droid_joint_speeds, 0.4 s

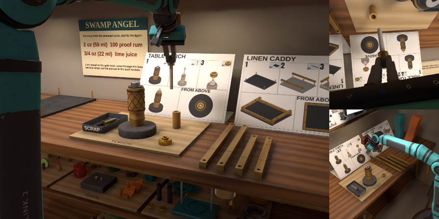R joints 12 2 90 8 54 -13, 793 -131 271, 57 -1 -82, 2 100 0, 11. Camera -226 -294 364, 95 17 -26, 18 -98 -2

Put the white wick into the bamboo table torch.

[-0.29, -0.18, 0.00, -0.20, 0.15, 0.36, 1.00]
